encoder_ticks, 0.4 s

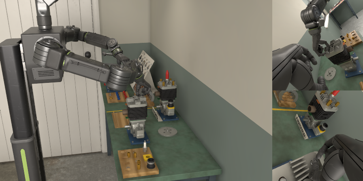R joints 71 19 -89 93 51 -66 49, 516 32 217, -14 -7 -99, 86 49 -16, 4, tips 15 26 90, 16 49 91, 5 37 54, -8 35 48, -18 35 44. L joints 77 80 -92 114 129 -38 -61, 447 228 313, 12 -29 -95, -35 88 -31, 18, tips 14 -18 90, 14 -60 91, 5 -36 62, -8 -34 55, -18 -32 50. Torso joints 855. Base. Camera 230 -1392 776, 17 93 -34, 98 -18 -2
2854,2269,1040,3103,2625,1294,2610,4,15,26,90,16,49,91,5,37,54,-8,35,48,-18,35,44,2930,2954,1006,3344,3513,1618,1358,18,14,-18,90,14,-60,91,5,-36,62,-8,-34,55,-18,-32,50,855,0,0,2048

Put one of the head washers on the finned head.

2851,2268,1039,3101,2622,1296,2610,0,15,31,89,16,46,90,5,37,54,-8,34,49,-18,35,44,2930,2954,1006,3344,3514,1618,1357,18,14,-18,90,14,-60,91,5,-37,62,-8,-34,55,-17,-33,50,855,0,0,2048
